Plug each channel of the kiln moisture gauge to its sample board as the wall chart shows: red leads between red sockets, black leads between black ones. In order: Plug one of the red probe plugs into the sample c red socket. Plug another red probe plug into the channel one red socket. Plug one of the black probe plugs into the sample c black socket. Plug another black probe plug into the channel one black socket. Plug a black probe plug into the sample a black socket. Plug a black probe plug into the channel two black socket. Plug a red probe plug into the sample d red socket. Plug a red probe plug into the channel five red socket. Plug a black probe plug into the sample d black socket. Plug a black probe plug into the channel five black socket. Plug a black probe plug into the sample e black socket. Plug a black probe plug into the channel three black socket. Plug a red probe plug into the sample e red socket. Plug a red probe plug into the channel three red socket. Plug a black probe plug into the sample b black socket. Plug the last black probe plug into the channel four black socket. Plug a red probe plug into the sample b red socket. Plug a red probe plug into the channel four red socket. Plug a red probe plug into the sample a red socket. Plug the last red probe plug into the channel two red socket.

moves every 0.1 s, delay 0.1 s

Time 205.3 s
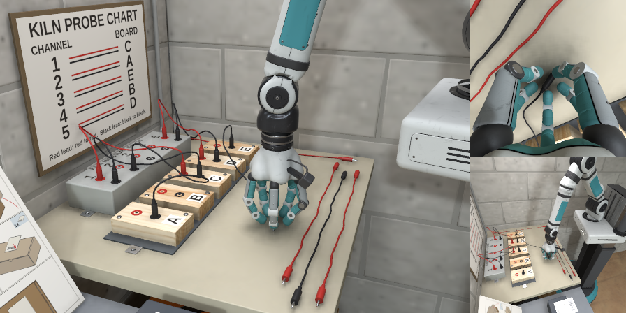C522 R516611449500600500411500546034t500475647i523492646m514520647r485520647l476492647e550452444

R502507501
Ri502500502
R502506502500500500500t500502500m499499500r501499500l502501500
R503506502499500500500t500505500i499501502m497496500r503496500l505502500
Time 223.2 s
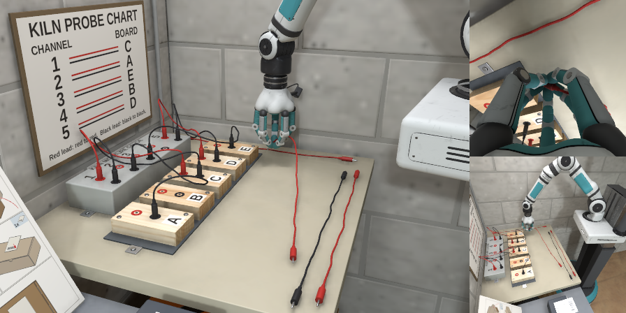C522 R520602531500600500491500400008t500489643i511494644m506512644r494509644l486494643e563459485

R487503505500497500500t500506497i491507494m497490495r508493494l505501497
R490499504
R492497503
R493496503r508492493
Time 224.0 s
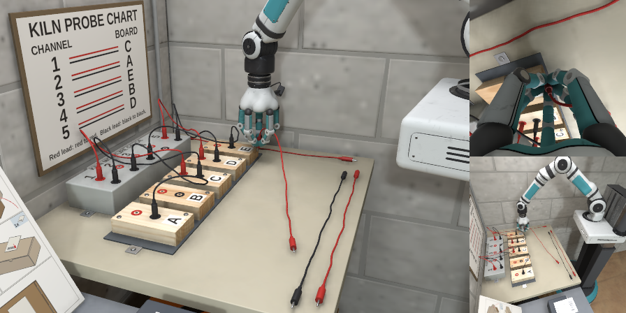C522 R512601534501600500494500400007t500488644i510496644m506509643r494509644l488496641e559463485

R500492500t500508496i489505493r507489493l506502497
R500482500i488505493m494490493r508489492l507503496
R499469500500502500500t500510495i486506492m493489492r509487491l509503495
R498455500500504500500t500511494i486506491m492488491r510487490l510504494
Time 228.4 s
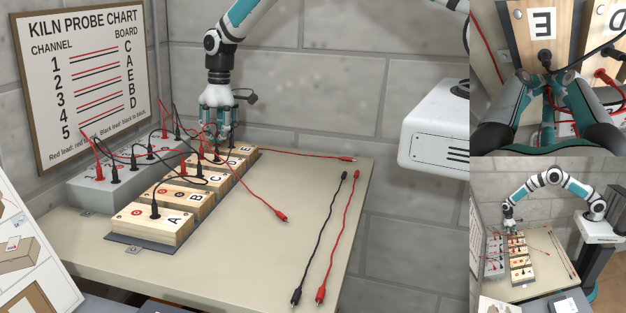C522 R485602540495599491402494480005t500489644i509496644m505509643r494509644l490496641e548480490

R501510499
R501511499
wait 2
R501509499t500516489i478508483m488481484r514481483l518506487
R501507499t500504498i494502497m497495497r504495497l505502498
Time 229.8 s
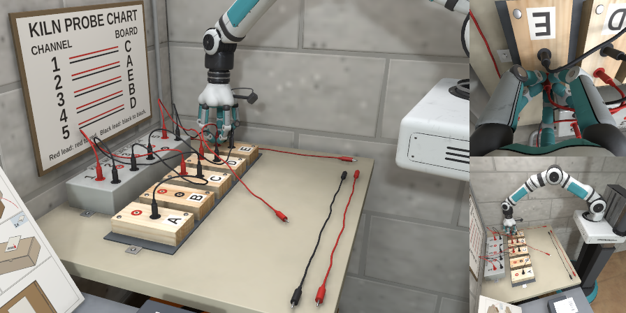C522 R485600540496599491402494480021t500481645i517494645m510515644r489515645l482494643e549479489

R501449500503500499500t500497501i504499502r497504502l495499503
R501440500503500498500r499501501l500500502
R500435499503500498500i501500501
R502437497503499498500l502501500
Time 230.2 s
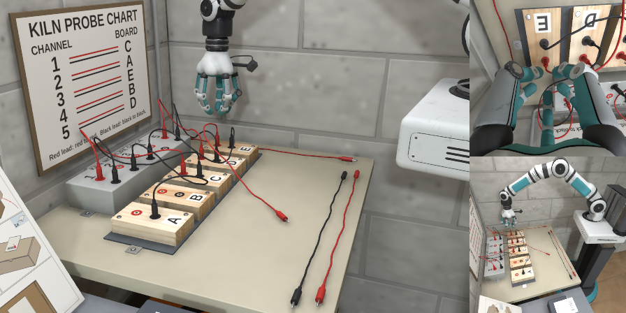C522 R485573540498600496402497480034t500475646i524492647m514520646r485520646l474492647e554464482

R505446489503500498500m501500501l502501500
R509459478502501499500
R515477462501501499500l501500500
R520493450
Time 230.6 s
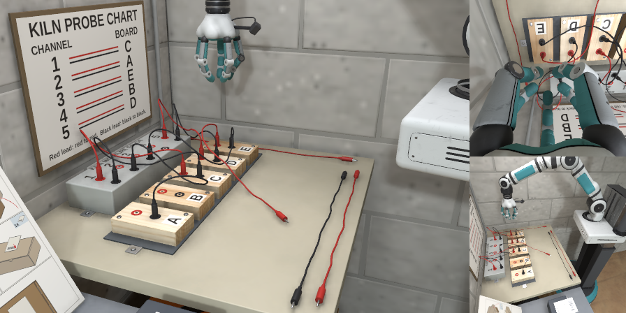C522 R487556533499600500402499481034t500475646i524492647m515520647r485520646l476493647e560455475

R523505443500501500500
R524512443500502500500
R523520445
R521528447499501500500
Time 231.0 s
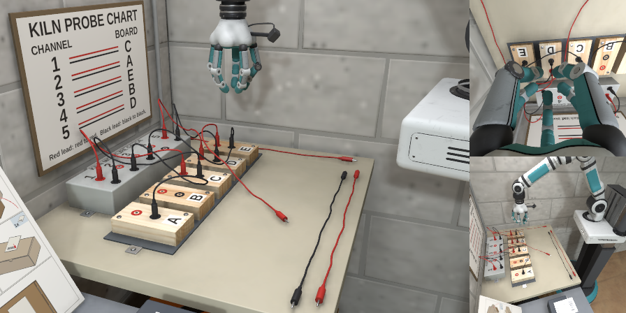C522 R497559508500600501402500482034t500475646i524492647m515520647r485520646l476492647e569443462

R520533450499502500500
R520536451
R520537451
R521537451499501500500
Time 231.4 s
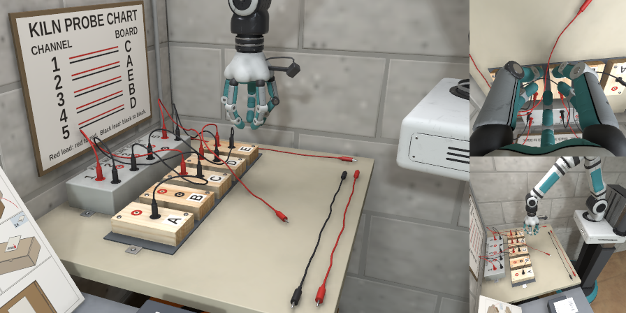C522 R505575486500600500401500484034t500475646i524493647m515520647r485520646l476492647e571440454

R521537451499502500500
R520537453
R517534459500501500500
R514530468
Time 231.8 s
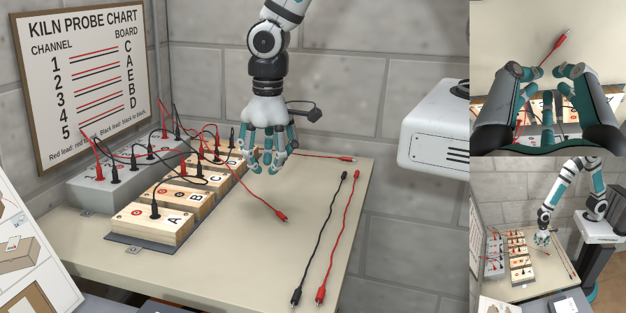C522 R513591465500600500401500486034t500475646i524493647m515520647r485520646l476492647e566442449

R509522481
R506514492
R503506497
hold
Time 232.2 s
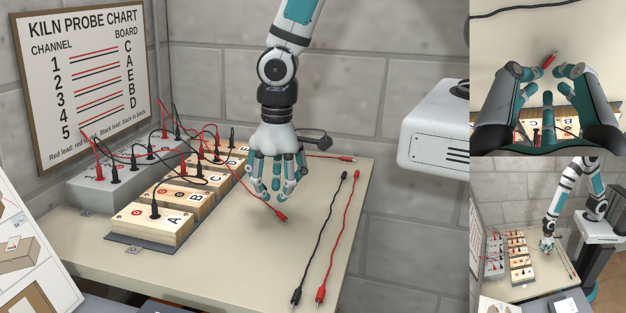C522 R516600457500600500401500487034t500475646i524493647m515520647r485520646l476492647e559445447

R501499500
hold
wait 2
R503504499500501500500
R506510498
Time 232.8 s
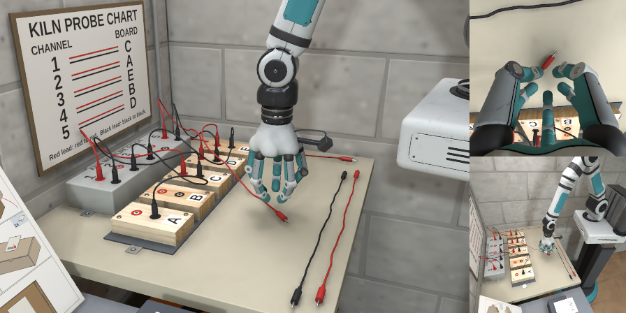C522 R516601457500600500401500487034t500475646i524493647m515520647r485520646l476492647e558446447

R508514497
R508515496500501501500
R507515497
R506513498
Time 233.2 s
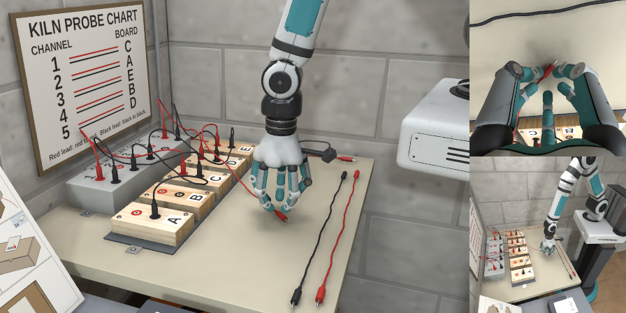C522 R519606455500600500401500488034t500475646i524493647m515520647r485520646l476492647e554448448

R503510499
R501508500
R501507501
R501507501500500500500
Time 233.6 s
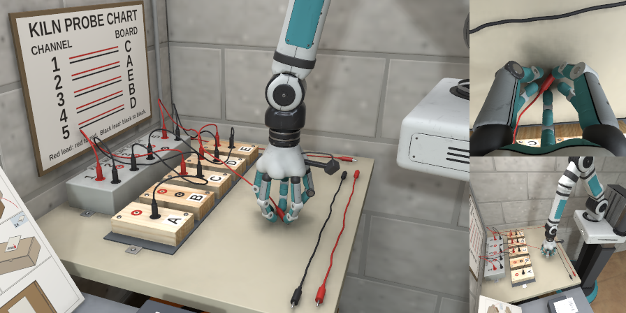C522 R520611455500600500401500489034t500475646i523493645m515520647r485520646l476492647e550452448

Ri502499502
Rt500501500m498498500r501499500l502500500
R501506503499500499500t500505500i500500503m496495500r503496500l505502500
R501506503497500498500t500508500i496501503m495493500r505493500l508503500
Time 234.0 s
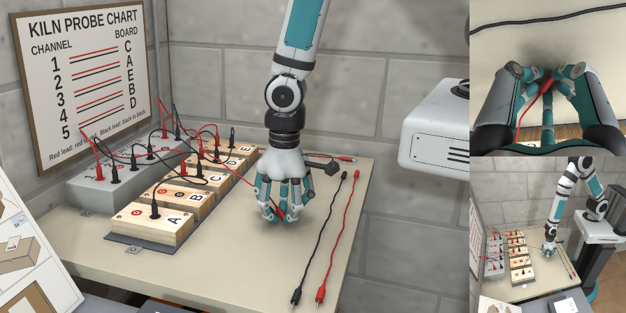C522 R520611454501600499401500488032t500476646i522493644m514519647r486520646l477492647e550452449

R500506503496500498500t500510500i494501503m496495500r506492500l510503500
R500507502496500499500t500505500i492502502m496495499r503496500l505501500
R501508502496500499500t500503500i493502501m498497499r501498499l502501499
R501509502497500498500t500502498i496501497m496495497r504494496l507503496
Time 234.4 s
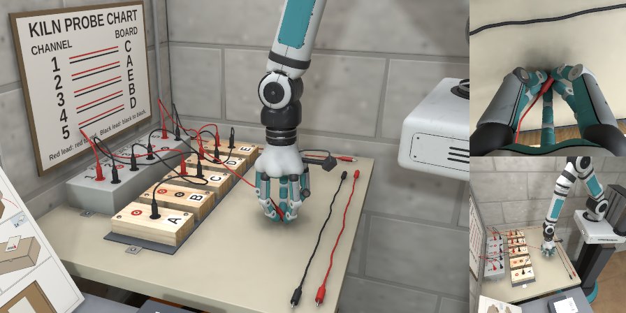C522 R520611455503600491401502489017t500485647i521494647m509513647r489515648l482494648e550453452

R501510501498500499500t500506495i490503493m493491493r508488492l514505492
R501509501t500511492i482505488m489486488r512482487l520507487
Rt500512493i479507488m489485488r512482487l520508487
hold
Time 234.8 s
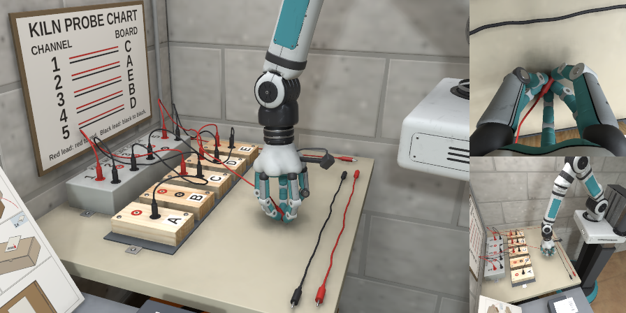C522 R520612455505599488401504489010t500488644i521494645m507509644r493513645l486494645e549454453

Rt500510494
Ri481506491
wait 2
R500503502503500501500
R499498505504500501500
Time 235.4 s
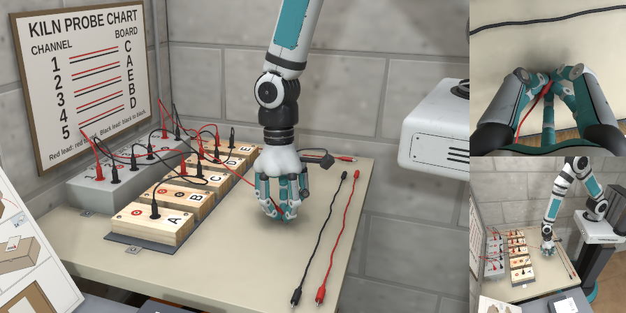C522 R520612455505599487401504489009t500488644i519494643m506509644r493513645l487493645e549454453

R497491509505502502500
R496484512506505503500
R493477516507512503500t500510494i489503494l517509489
R490475519506519502500t500506497i496501498m493491494r504489494l511507494
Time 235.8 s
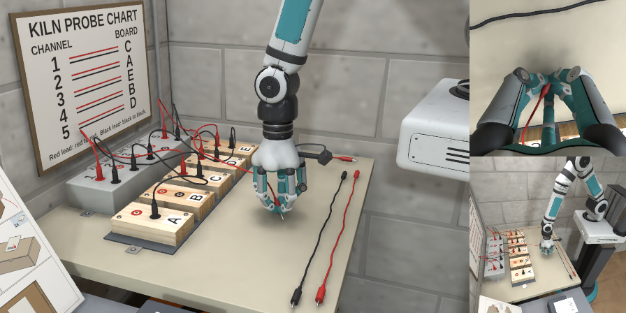C522 R518607459502600495400502495008t500488644i514496643m506509644r494512644l488493644e555449451

R489482516504525501500
R490491511502530500500m493491493
R491497508501533500500t500508496i494501497m492490492r505488493l512508492
R493499507501534500500t500509494i492502495m490489490r506486491l514509490
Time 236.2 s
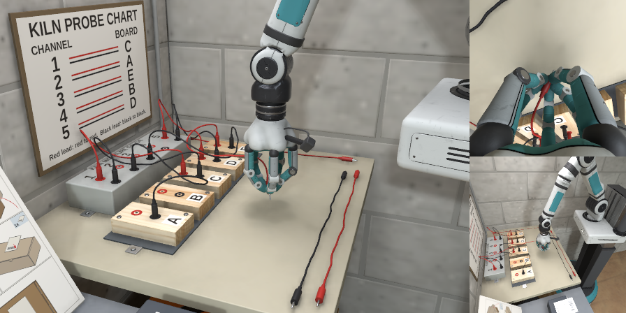C522 R513601465500600500406500535009t500488644i514496643m507509644r494512645l488493645e557447452

R493499506500534500500t500511493i490503494m489487489r507484489l516510488
R493500506500534500500i489503493m488487488r508484488l517510487
R493500506500535500500
R493499506500535501500r507484489l516510488
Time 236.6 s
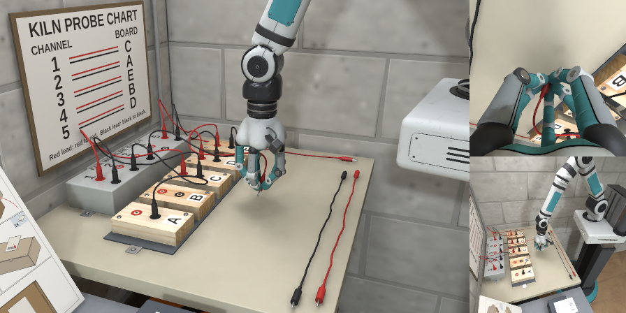C522 R509601468500600500436500577008t500488644i514496643m506509644r494512644l488493645e555449453

R493499506500534501500
R493500506500534500500
R493500505500534500500
R492500506500534500500
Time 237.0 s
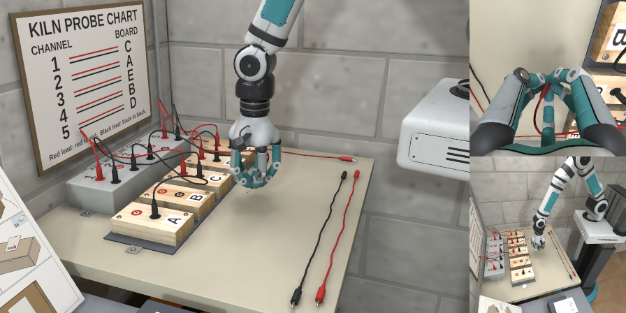C522 R505601470500600500483500599008t500488644i514496643m506509644r494512644l488493645e554450454

R493499506500534500500
R493499506500535500500
R493500506501534500500
R492501506501532501500
